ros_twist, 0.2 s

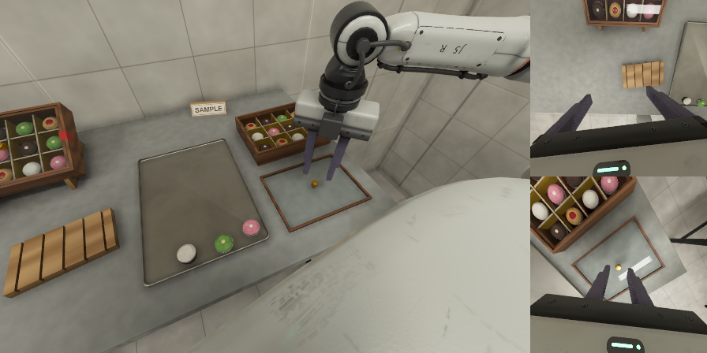R 336 -317 63, 0 0 -100, -81 -58 0, 40. L 484 290 202, 0 0 -100, 0 -100 0, 128. Head -33 49. Camera 135 -43 410, 55 -36 -76, -55 -84 0

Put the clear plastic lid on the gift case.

right_twist: {linear: {x: -0.003, y: 0.005, z: -0.066}, angular: {x: 0.00, y: 0.00, z: 0.00}}
right_gripper: {position: 0.040}
left_twist: {linear: {x: 0.000, y: 0.000, z: 0.000}, angular: {x: 0.00, y: 0.00, z: 0.00}}
left_gripper: {position: 0.128}
head: {pan: 0.00, tilt: 0.00}
